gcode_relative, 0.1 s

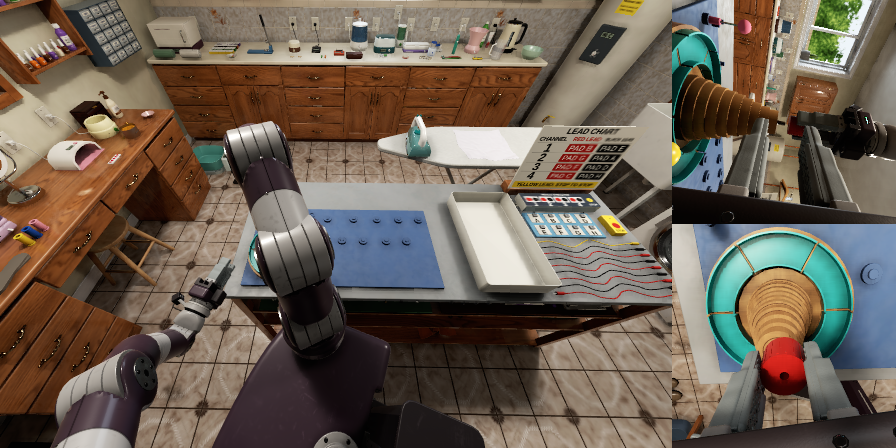R 345 -478 241, 0 -1 -100, -88 -48 0, 35. L 407 -281 194, 6 -100 0, 0 0 100, 28. Base. Head -69 52. Camera -31 -72 851, 22 -57 -79, -93 -36 0

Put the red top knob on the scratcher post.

T1 G91 G1 X0.3 Y1.0 Z-0.2 A0.0 B0.1 C0.3 S32.3
